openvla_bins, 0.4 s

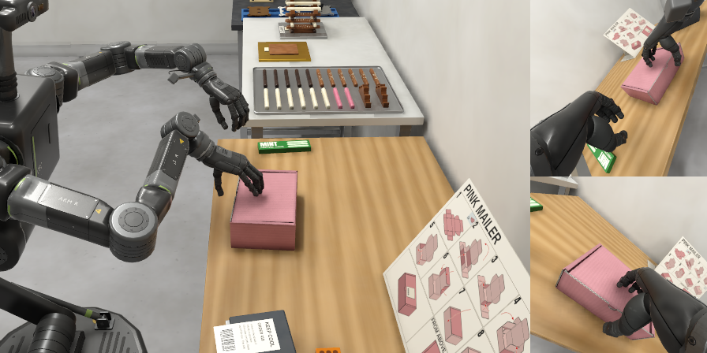R -69 32 1448, 15 83 53, 99 -13 -7, 78, tips 15 2 125, 20 89 126, 4 101 126, -13 92 122, -28 93 108. L -102 -145 1624, 18 89 42, -81 -11 58, 23, tips 13 -30 124, 21 -67 125, 4 -67 125, -12 -75 121, -28 -77 109. Base. Camera 896, 0 -84 -54

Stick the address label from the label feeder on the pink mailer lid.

127 113 118 128 128 128 210 128 128 128 129 130 128 128 126 128 128 128 128 128 128 128 128 113 118 128 127 130 59 128 128 128 128 128 128 128 128 128 128 128 128 128 128 128 128 128 128
